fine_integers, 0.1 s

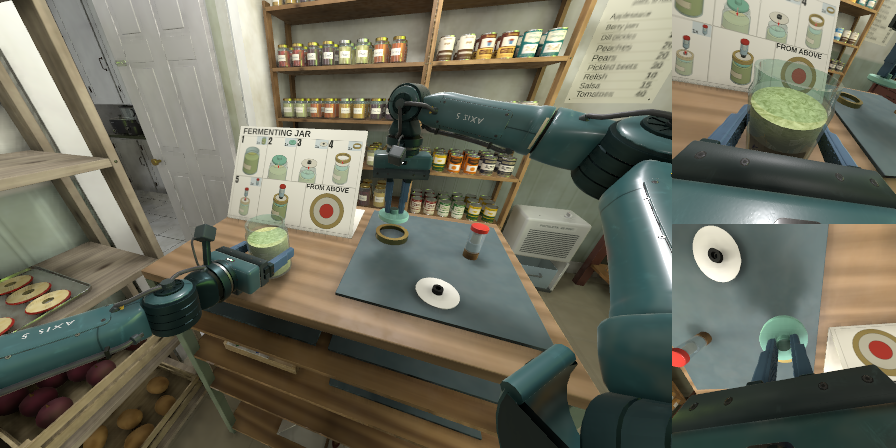R 481 -351 128, 1 0 -100, 55 84 0, 19. L 544 -73 54, 65 -75 -15, -76 -66 -1, 87. Base. Head -24 29. Camera 112 -37 344, 79 -36 -49, -41 -91 0
48077,-35078,12786,8922,30035,12,1863,54357,-7342,5394,18563,-8533,16041,8672,0,0,0,-4249,5104

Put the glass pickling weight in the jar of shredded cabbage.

48591,-29700,14244,7329,30476,119,39,54351,-7326,5393,18596,-8549,16008,7679,-26,3,-3,-4226,5104
